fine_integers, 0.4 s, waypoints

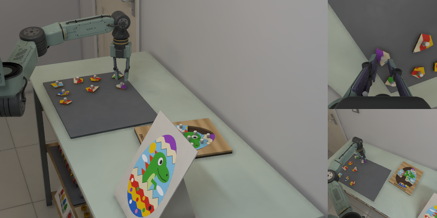R 737 350 886, 0 0 -100, -88 47 0, 27. Base. Camera 126 -1505 1766, 35 81 -47, 92 -39 2
73745,35023,88591,16125,-26932,31,2746,0,0,0

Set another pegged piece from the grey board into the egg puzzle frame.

73603,35117,86395,16192,-26889,22,2747,3,3,0
